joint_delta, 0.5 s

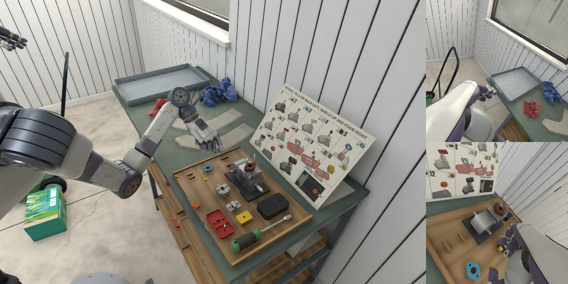R joints 28 -1 21 99 -57 -114 66, 468 -449 121, 1 -4 -100, -40 -92 4, 28, tips 16 18 107, 16 77 109, 6 44 74, -10 40 66, -22 39 59. L joints 47 71 -15 121 80 -73 85, 518 273 437, 25 -72 -64, -91 -41 11, 96, tips 15 12 123, 21 -106 124, 4 -106 125, -13 -107 122, -28 -104 102. Torso joints 789. Camera -219 -630 739, 75 18 -63, 23 -97 0

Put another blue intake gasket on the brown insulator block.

R423519480460613569554502t500499500i500501499m500500501r500500501l500500500 L498501501500500501500500
